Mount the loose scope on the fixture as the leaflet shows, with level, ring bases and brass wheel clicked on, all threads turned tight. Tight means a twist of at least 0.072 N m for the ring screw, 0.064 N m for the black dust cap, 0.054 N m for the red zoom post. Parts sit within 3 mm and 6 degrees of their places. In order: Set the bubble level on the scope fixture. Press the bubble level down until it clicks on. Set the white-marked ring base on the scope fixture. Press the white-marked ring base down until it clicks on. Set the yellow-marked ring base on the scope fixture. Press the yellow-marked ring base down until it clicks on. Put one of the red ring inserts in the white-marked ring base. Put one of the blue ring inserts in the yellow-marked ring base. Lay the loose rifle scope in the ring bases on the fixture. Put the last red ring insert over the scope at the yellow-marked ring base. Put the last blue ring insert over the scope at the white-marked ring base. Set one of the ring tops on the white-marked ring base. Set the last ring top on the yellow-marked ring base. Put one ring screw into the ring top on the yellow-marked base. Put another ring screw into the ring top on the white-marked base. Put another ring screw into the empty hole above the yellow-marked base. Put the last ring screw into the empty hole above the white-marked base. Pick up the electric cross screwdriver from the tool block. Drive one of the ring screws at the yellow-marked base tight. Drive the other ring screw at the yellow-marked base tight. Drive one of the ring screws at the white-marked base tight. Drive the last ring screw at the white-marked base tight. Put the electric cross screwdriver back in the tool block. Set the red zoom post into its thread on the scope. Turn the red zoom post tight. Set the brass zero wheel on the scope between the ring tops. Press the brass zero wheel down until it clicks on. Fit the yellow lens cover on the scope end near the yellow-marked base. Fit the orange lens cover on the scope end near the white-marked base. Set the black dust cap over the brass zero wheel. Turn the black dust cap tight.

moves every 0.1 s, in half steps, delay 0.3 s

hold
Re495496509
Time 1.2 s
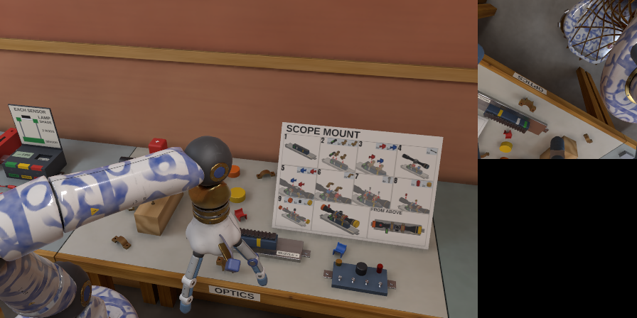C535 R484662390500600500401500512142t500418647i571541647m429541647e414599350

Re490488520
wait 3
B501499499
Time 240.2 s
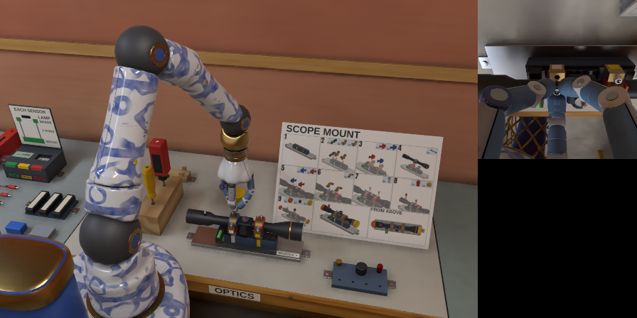C535 R491700482498600492573496431004t500489646i509505646m492504646e453578448

R498506499
R499504497
R499504497
hold
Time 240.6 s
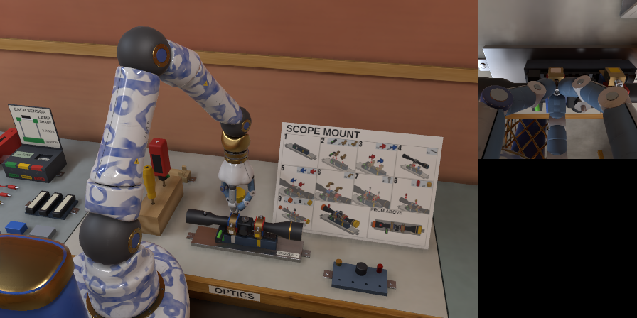C535 R492702482498600492573496431004t500489646i509505646m492504646e454579449

R500504500
R500504500
R500504500
hold
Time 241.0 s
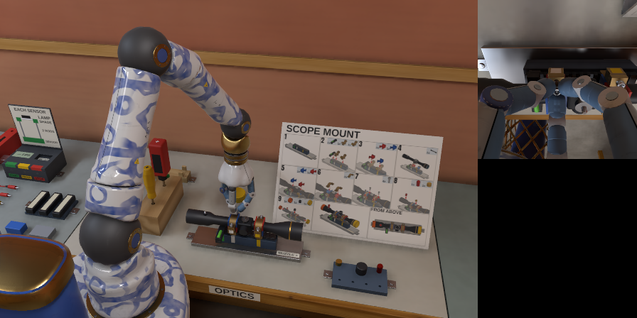C535 R491703482498600492573496431004t500489646i509505646m492504646e454580449

R500500500t500506497m505496496
hold
hold
hold
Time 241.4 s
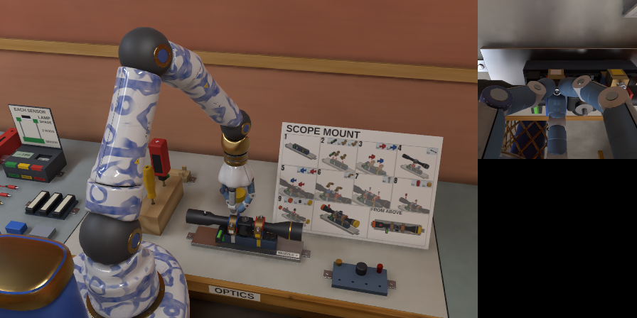C535 R491703482498600492573496431004t500489646i509504646m492504646e454580450

hold
hold
Rt500505498m505497498
Rt500502499i497498498m502499499
Rt500499500i501500500m499500500
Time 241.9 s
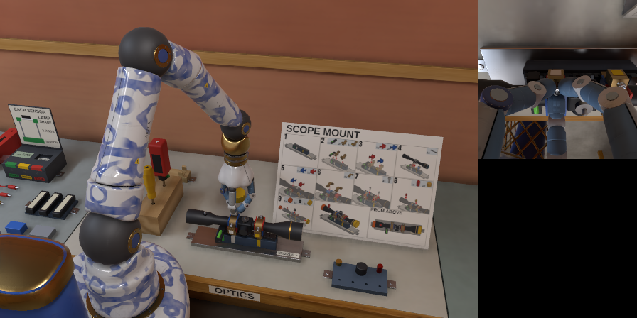C535 R491703482498600492573496431004t500489646i509505646m491504645e454580450

Ri501501500
Rt500498500i502501500m498501500
hold
hold
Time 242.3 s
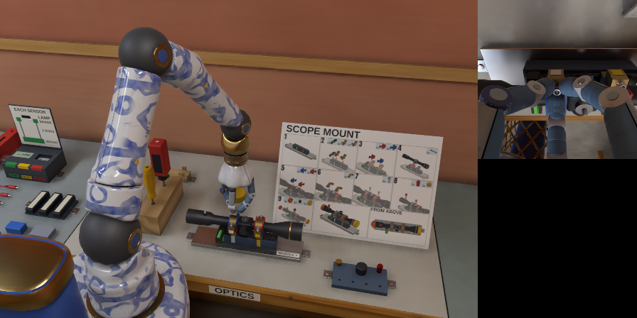C535 R491703482498600492573496431006t500488646i510505646m490504646e454580450

Rm499501500
R500498500
R500490500m499501500
R500480500
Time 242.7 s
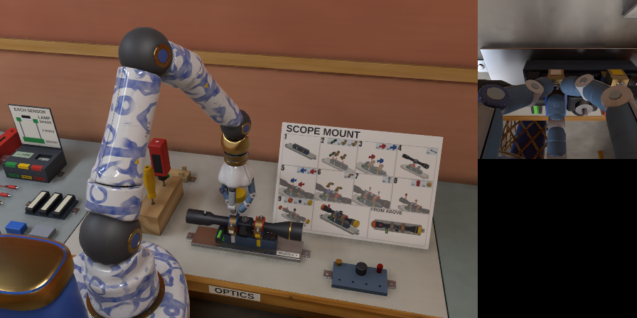C535 R491703482498600492573496431009t500487646i512506646m490505645e454580450

R497468489i501501500m499501501
R496456476t500499500m499501501
R493458473m499502501
R493470477t500499501m499501501
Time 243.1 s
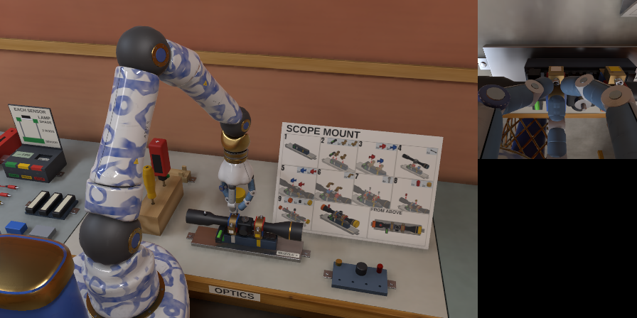C535 R491701482498600492573496432010t500487646i512506646m489506645e453579449

R497484486
hold
hold
hold
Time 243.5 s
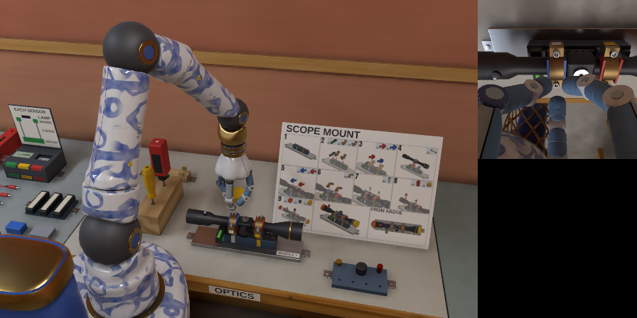C535 R490693477498600492573496431012t500485646i513507646m488507647e450574441

R500484500500498500500t500496500i503502501m497502500
R501466498t500491500i508505501m492505500
R501436498503494499500t500486500i512508501m488507500
R497410501503488499500t500483500i515509500m485509500
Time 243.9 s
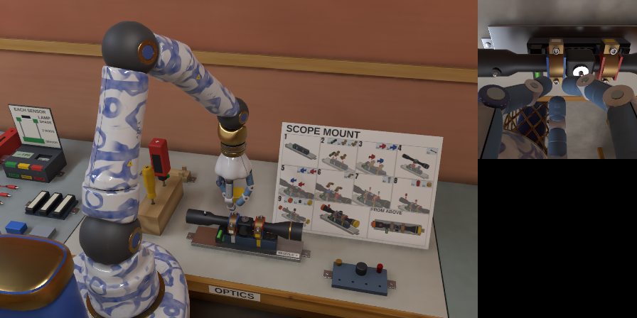C535 R490693477498600492573496432013t500485647i513507646m487507647e450574440

R487392511503484499500t500482500i516510500m484509500
R472392523500482500500t500487500i513508500m487507500
R445418544502480501500m492505500
R421450564503478499500
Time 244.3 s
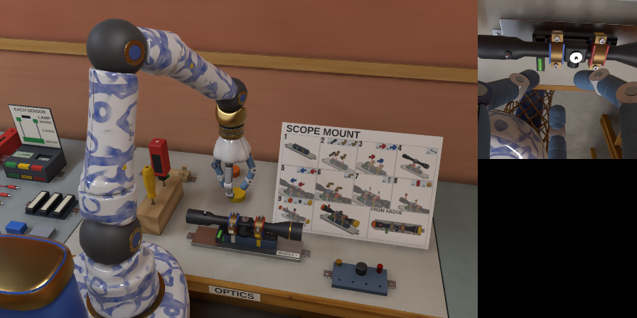C535 R490680477499600493576497435039t500472647i523513647m477514647e447570432

R406478576503478499500
R403494579503478502500
R403500579503476502500
R403500579503476502500
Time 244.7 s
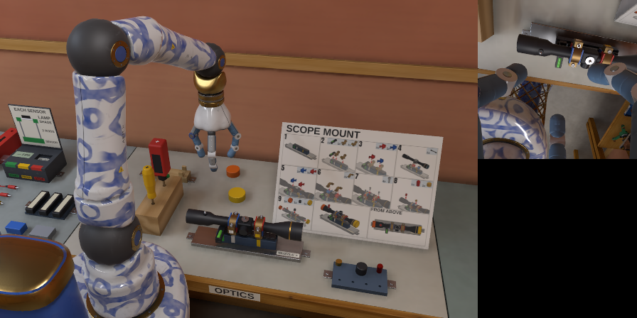C535 R477663487501600495586497448066t500459647i536521647m464521647e442567424

R400500579505480503500
R404502577505482503500
R411506572504484500500
R422512563504486500500
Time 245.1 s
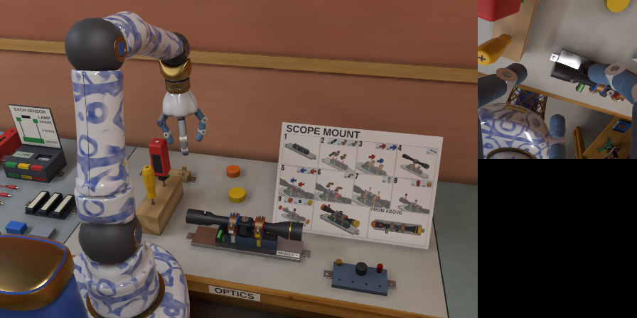C535 R457662504501600497593498463067t500459647i536521647m464521647e438569431

R450522540503492502500
R479528520502496501500
R496520507502498501500
hold
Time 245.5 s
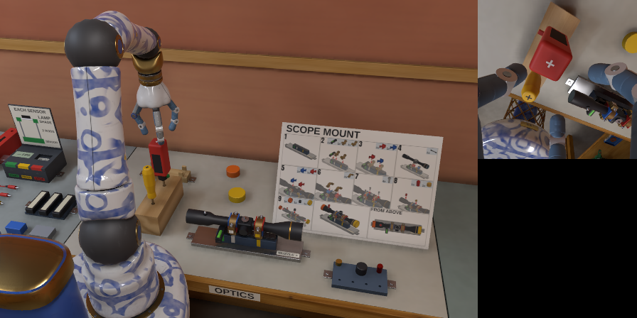C535 R439664518501600500597499474067t500459647i536521647m464521647e434573441

hold
hold
hold
hold
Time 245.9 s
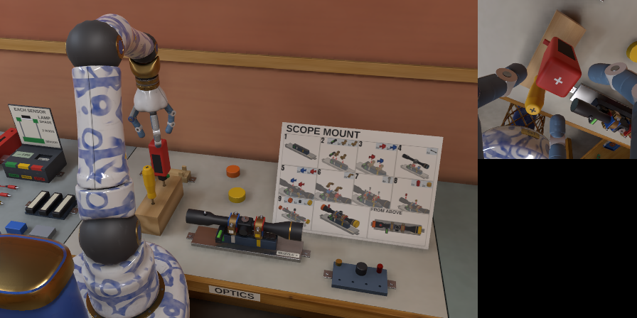C535 R437667520500600500597500475067t500459647i536521647m464521647e434574444

R503512499
R507528500
R506552501
R504568500
R502578501
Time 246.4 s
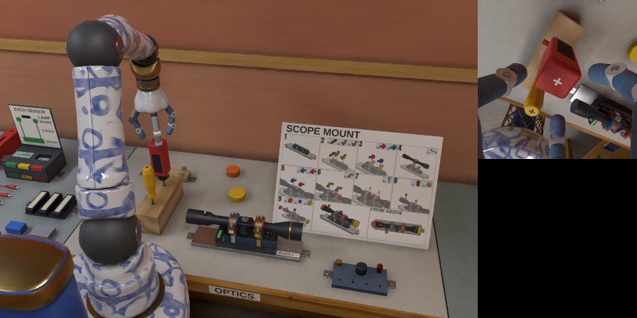C535 R438669520500600500597500475067t500459647i536521647m464521647e434574445

R502576501500500500500
R500560500
R500538500
R499518497
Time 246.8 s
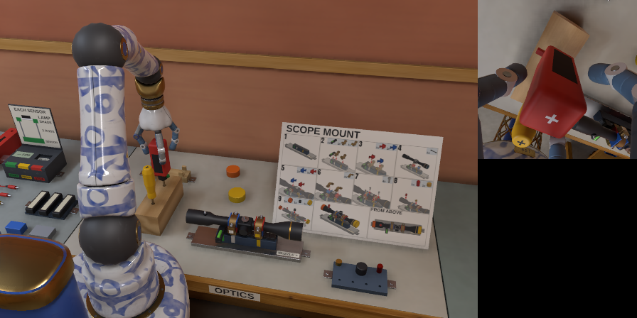C535 R439684520500600500597500475067t500459647i536521647m464521647e434577450

hold
R500500500
hold
Rt500504500i497498500m503498500
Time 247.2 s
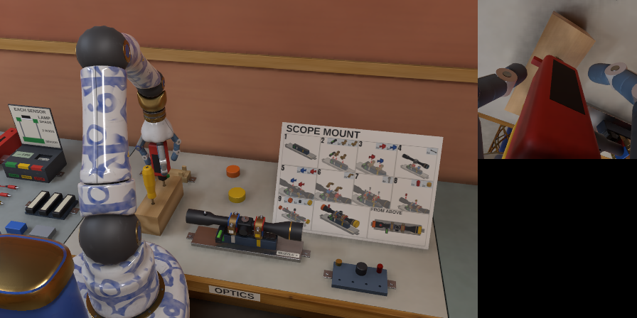C535 R439691520500600500597500475067t500459647i536521647m464521647e434580454

Rt500506500i495497500m505497500
Rt500506500
Rt500506500i495497500m505497500
Rt500506500i495497500m505497500
Rt500506500i495497500m505497500
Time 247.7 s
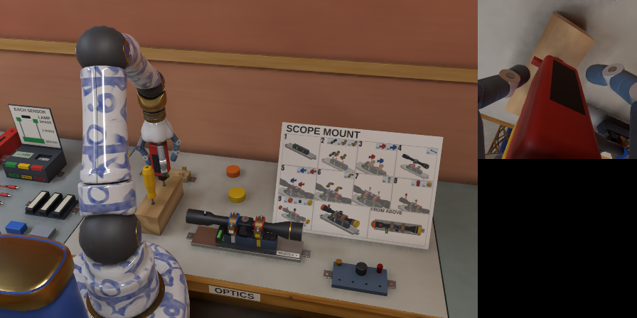C535 R439691520500600500597500475060t500463647i533519647m467519647e434580454

Rt500506500i495497500m505497500
Rt500506500i495496500m502499500
Rt500511496i486492495m513492495
Rt500521490i474485486m526485486
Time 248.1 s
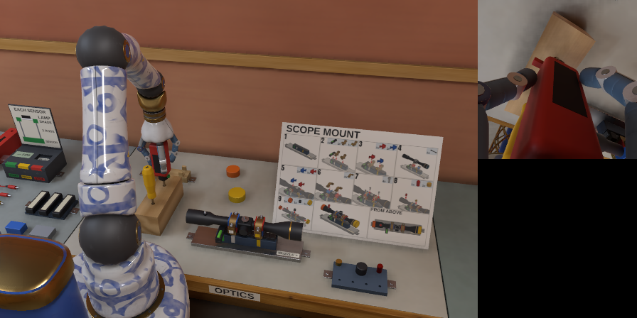C535 R439691520500600500597500475048t500469647i528517647m472516647e434580454

Rt500529485i465479477m535480478
Rt500527486i466480478
hold
hold
hold
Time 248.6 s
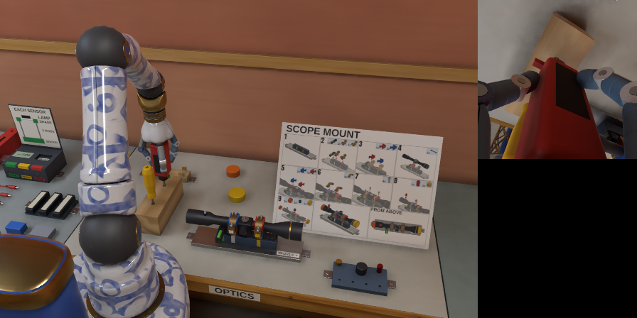C535 R439691520500600500597500475042t500473646i526515647m474515646e434580454

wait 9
R501494498t500525488i466481479m534482480
hold
hold
hold
R501482498
R501462498
R501436498
R500420500
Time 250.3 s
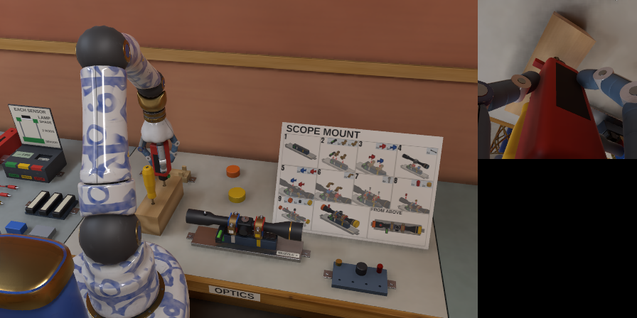C535 R439691520500600500597500475041t500474646i526515646m474515646e434580454

R501426498i466482479m535483480
R504440498
R522450487
R544456473
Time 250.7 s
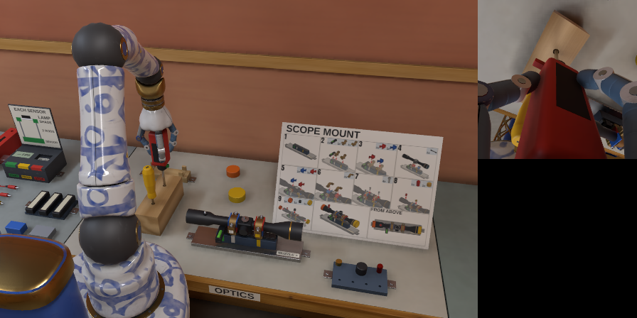C535 R439682520500600500597500475041t500474646i526515646m474515646e434577449

R576470453
R599484441
R611490434
R611492434
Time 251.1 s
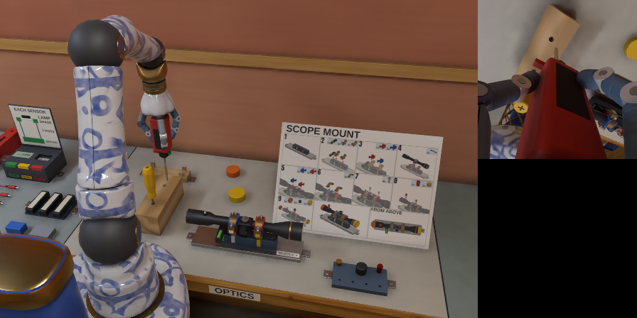C535 R443668517500600500597500475041t500474646i526515646m474515646e435573443

R612492432
R612490432
R612490432
R611492434
